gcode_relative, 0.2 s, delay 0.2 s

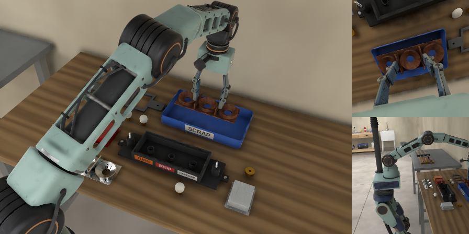R 673 -132 980, -1 2 -100, 4 100 2, 73. Base. Camera -139 -317 1660, 69 25 -68, 38 -93 4

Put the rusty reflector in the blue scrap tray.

G91 G1 X0.3 Y-0.3 Z-7.1 A0.0 B0.0 C0.0 S63.7
